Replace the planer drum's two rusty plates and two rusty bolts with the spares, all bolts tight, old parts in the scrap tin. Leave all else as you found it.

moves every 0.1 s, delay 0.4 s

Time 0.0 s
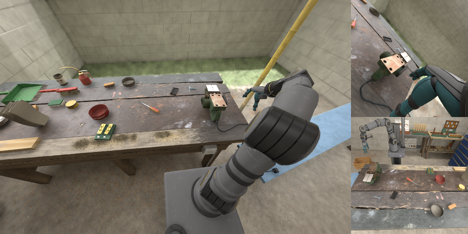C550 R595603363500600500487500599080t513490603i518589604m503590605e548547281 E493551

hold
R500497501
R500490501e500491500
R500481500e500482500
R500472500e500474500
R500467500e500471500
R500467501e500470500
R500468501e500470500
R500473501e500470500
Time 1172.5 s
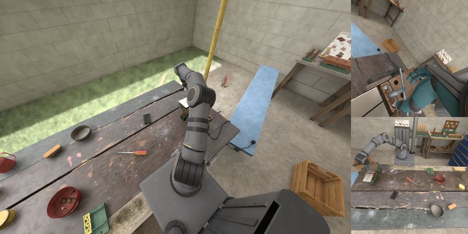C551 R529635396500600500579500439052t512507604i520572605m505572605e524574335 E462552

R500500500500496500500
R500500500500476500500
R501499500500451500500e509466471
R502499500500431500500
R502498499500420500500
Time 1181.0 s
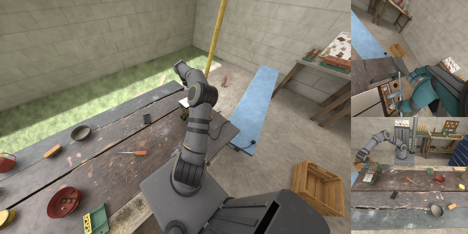C551 R530631396500600501585501447052t512507604i520572605m505572605e523569331 E462552

R502503500500432500500e512456459
R502500499500420500500
R502499499500416500500
R501499499500414499500e511460440
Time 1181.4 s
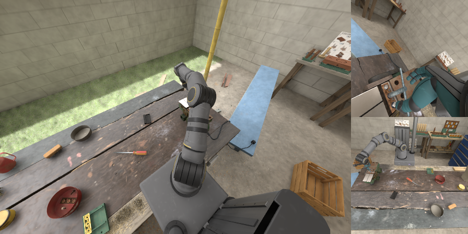C551 R529636396500600500584500446052t512507604i520572605m505572605e523573334 E462552

R500500499500414499500
R500500499500414499500
R500501500500416500500e529492460
R500501501500419500500
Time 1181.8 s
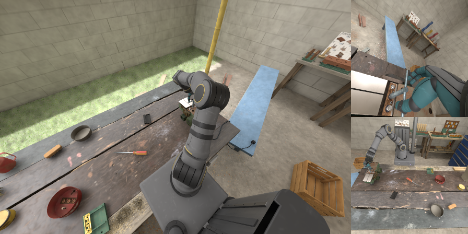C551 R530636397499600500597501523052t512507604i520572605m505572605e527560321 E462552

R501499504501421501500e587540478
R502495506503422501500e603570486
R503492506503421502500
R504492505503419503500
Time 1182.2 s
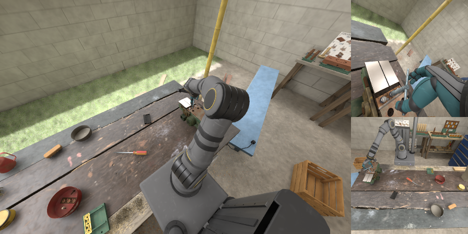C551 R530637396500600497543503590052t512507604i520572605m505572605e531552306 E462552

R503495504502417503500
R501499503500415504500
R499501501500427504500
R497502500499450504500
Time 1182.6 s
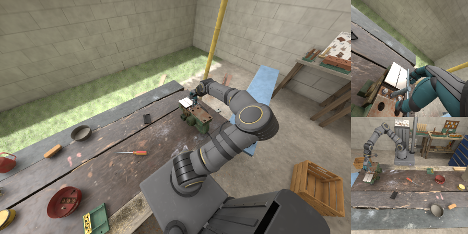C551 R529637397503600498463503593052t512507604i520572605m505572605e557566301 E462552

R498501499499487503500e498513511
R500499499499526501500
R501496498499557500500
R502493498500575500500e500440448
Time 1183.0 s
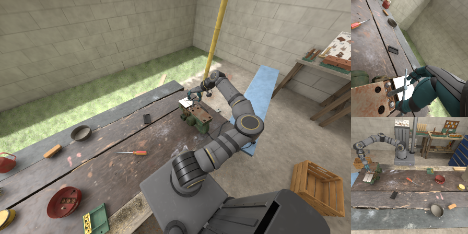C551 R530635398502600501407501536052t512507604i520572605m505572605e567591312 E462552

R500491497501582501500e476418453
R499491496501583501500
R498493496501583501500
R499492496501583501500
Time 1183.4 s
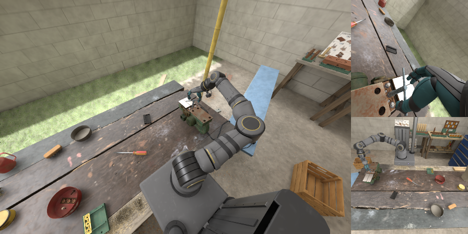C551 R530635398502600499417502556052t512507604i520572605m505572605e567591311 E462552

R500490498502584500500e400444509
R501488499504586499500e427473520
R501488500504587498500e457497532
R500491501504587497500e477514545
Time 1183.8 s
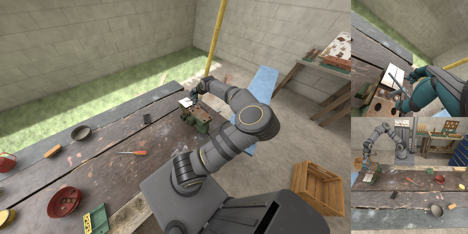C551 R530633397501600497488503599052t512507604i520572605m505572605e556565300 E462552

R499495501502587497500e486527556
R497498500500587497500e488537563
R496500499499587497500
R495501499498587498500
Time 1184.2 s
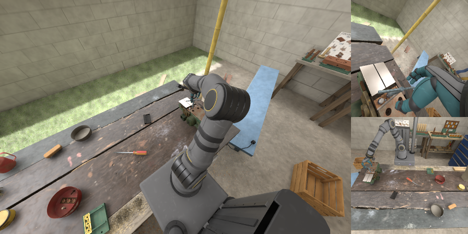C551 R530631396498600498569503572052t512507604i520572605m505572605e531552305 E462552

R495503499498575498500
R495507499498551498500
R496512498498527499500e496525520
R498516498e501515510
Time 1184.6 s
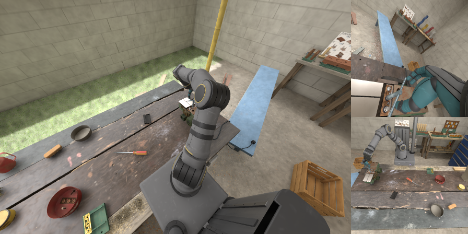C551 R530630396498600501600502491052t512507604i520572605m505572605e527560321 E462552

R499516499499504500500e503510506
R500512500
hold
hold
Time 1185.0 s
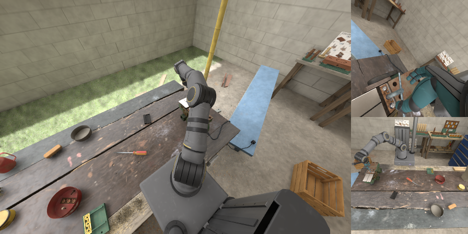C551 R529632396500600500580500440052t512507604i520572605m505572605e523572334 E462552

hold
hold
R500500500500475500500
R501500500500450500500
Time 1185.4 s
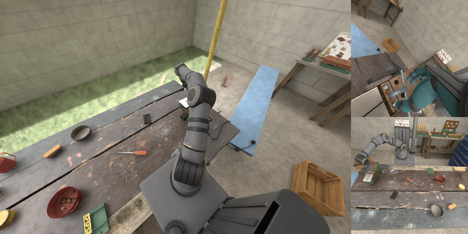C551 R529636396500600500579500439052t512507604i520572605m505572605e524575335 E462552

R502499499500429500500e513452455
R503499498500419500500
R502499499500416500500
R501499499500414499500e512461440
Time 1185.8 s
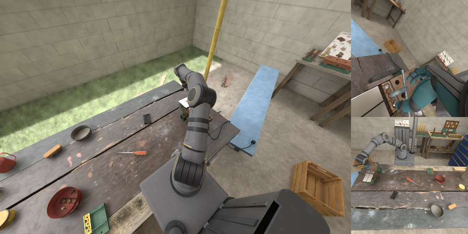C551 R529636396500600500585500447052t512507604i520572605m505572605e524574334 E462552

R500500499500414499500
R500500499500414500500
R500501500499415500500e533495460
R500500502500417500500
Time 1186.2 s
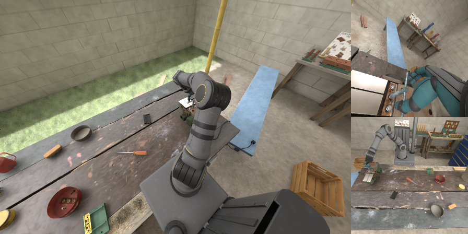C551 R530636397499600500597501525052t512507604i520572605m505572605e528560321 E462552

R501498504502418501500
R503495506503419502500
R503492506503418503500e596600501
R504493505503417503500e569605519
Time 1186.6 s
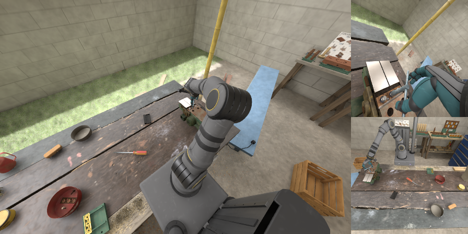C551 R530637396500600497540503591052t512507604i520572605m505572605e533552305 E462552

R502496504502415503500e536595539
R500500502500416503500e505574554
R498502500499433504500
R498503499499459503500
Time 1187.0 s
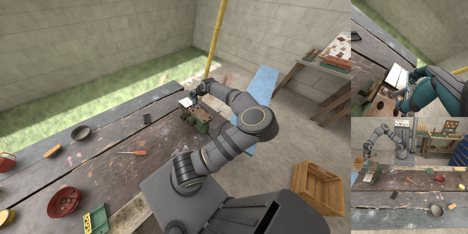C551 R530636397503600498458503591052t512507604i520572605m505572605e559569302 E462552

R499501499499499502500
R500499499499537501500
R501495499500564500500e510457452
R501492497500578501500
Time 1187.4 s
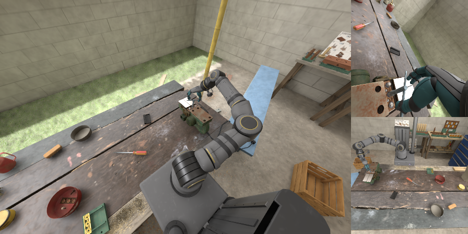C551 R530635398502600501405501533052t512507604i520572605m505572605e567593313 E462552

R500491497501582501500
R499492496501583502500
R499493496501583501500e405403488
R499492496502584501500e395423501
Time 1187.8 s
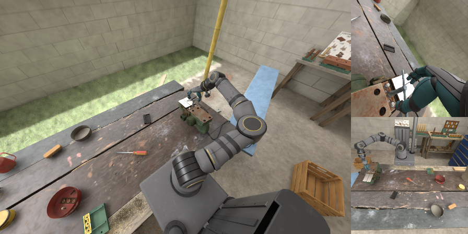C551 R530635398502600499421502561052t512507604i520572605m505572605e568590310 E462552

R500489498503585500500e408452513
R500488499504586499500e435480524
R500489501504587498500e462502537
R500493501503587497500e479518550
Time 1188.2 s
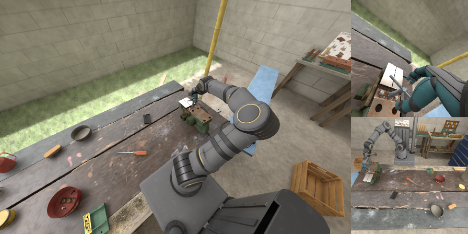C551 R530633397501600497494503600052t512507604i520572605m505572605e554563300 E462552

R498496501501587497500e486530560
R497499500500587497500e486540564
R496500499499587498500
R495502498498586498500
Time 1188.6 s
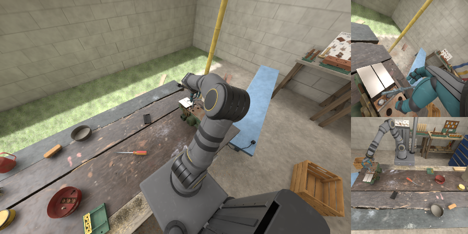C551 R530631396498600499574503568052t512507604i520572605m505572605e532552305 E462552

R495505498497568498500
R496509498497544499500
R497514499498521499500
R499517499
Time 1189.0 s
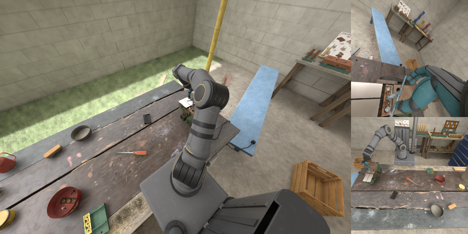C551 R530630397498600502599502484052t512507604i520572605m505572605e528561322 E462552

R499515500500485500500
R501510500500459500500
R502504499500435500500
R502500498500422500500
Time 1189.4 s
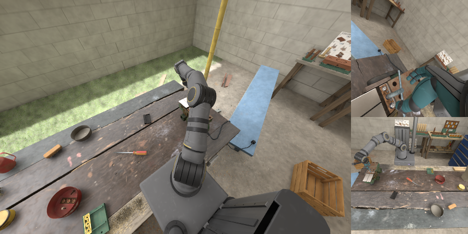C551 R529632396500600500580500440052t512507604i520572605m505572605e523573334 E462552

R502499498500416500500e510452442
R501499499499415499500
R501500499499414499500
R500500500500414499500e512476449
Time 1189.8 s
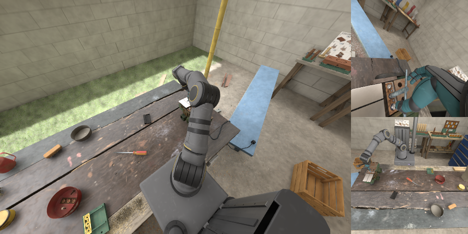C551 R530636396500600501597501475052t512507604i520572605m505572605e524568330 E462552

R500501500500416500500
R500501501500418501500e549506469
R501500503501420501500
R502496505503422501500
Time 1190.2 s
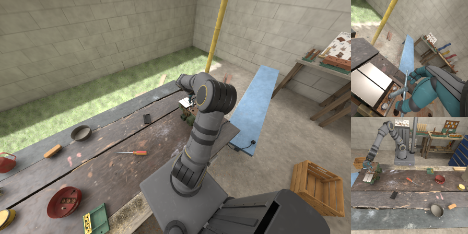C551 R531636396500600499580501559052t512507604i520572605m505572605e527555313 E462552

R503492506504422502500
R503491506503420503500e586601509
R503494505502417503500e557601528
R502498503501415503500e525588547
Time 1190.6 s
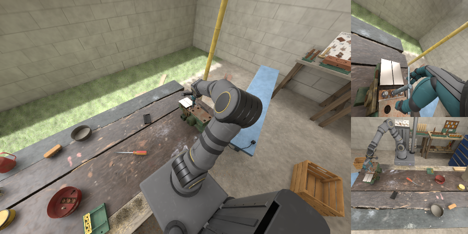C551 R530638396501600495507505600052t512507604i520572605m505572605e538554303 E462552

R500501501500423504500
R498502500499445504500
hold
R498501499
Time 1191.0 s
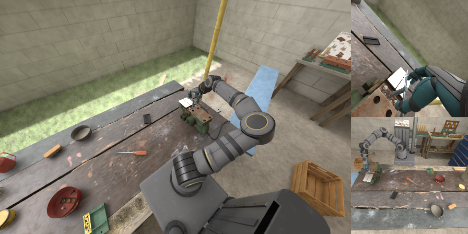C551 R530635398503600499431503572052t512507604i520572605m505572605e565578304 E462552

hold
hold
hold
R500499500500525499500
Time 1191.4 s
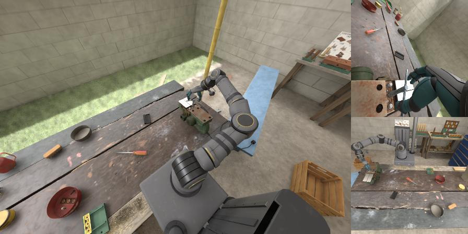C551 R530635398500600500403500524052t512507604i520572605m505572605e565594317 E462552

R501497500500550499500e514472459
R502494498500571499500
R501491497501580501500
R500491497501583501500
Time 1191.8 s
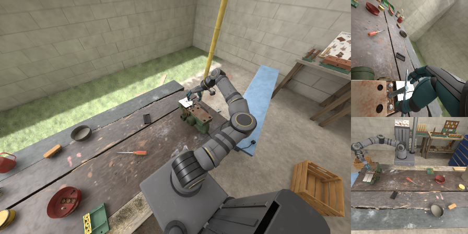C551 R530636398500600500402500522052t512507604i520572605m505572605e564594318 E462552

R499492496501583501500
R499493496501583501500e396408491
R499491497502584500500e393433503
R500488498503585499500e413462514
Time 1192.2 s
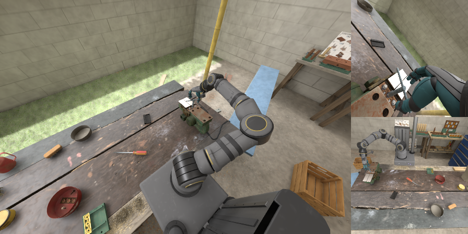C551 R531634398502600499439502579052t512507604i520572605m505572605e567583306 E462552

R501487500504587498500e443487525
R501489501504587497500e469506538
R500493501503587497500e484521551
R498497500501587496500e489532559
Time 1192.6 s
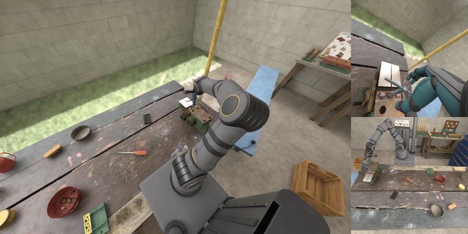C551 R530633396500600495520505598052t512507604i520572605m505572605e542555301 E462552

R496499500500587497500
R496500499499587497500
R495501499498584498500e485555559
R495505498498563498500e489546544
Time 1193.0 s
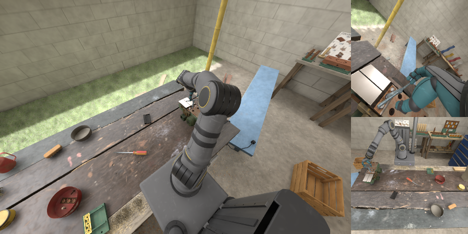C551 R530630396497600499589503545052t512507604i520572605m505572605e528553310 E462552

R496510498498539499500
R497515498
R499518499499504500500
R500514500499480500500
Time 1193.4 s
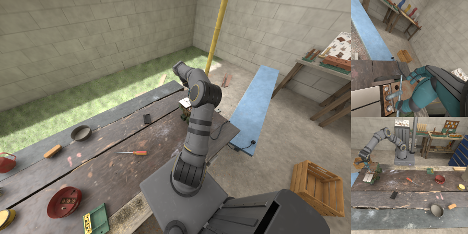C551 R530630397499600502591502459052t512507604i520572605m505572605e525565328 E462552

R501509500499454500500
R502503499500432500500e512456458
R502500498500420500500
R502499499500416500500
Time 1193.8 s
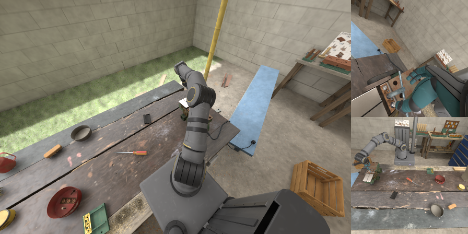C551 R529634396500600500580500440052t512507604i520572605m505572605e523573334 E462552

R501499499500414499500e511460440
R501500499500414499500
R500501499500414499500
R500501500500416500500e528492460
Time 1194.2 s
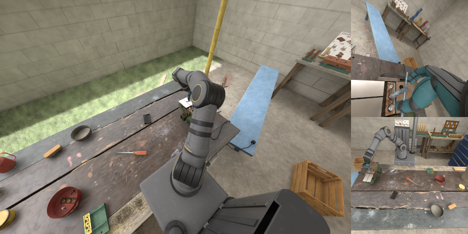C551 R530636396499600500600501501052t512507604i520572605m505572605e526563325 E462552

R500501501500418500500
R501499504501420501500
R502495506503420501500
R503492507503419502500e601595498
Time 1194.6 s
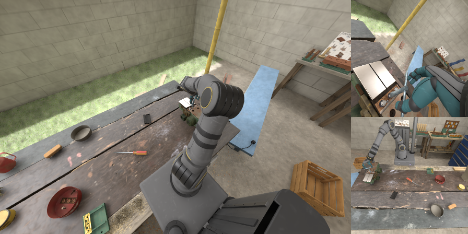C551 R530636396500600498562501579052t512507604i520572605m505572605e530553308 E462552

R503492506503418503500e578605515
R503495504502416504500
R501499502500415504500
R499502500500429504500
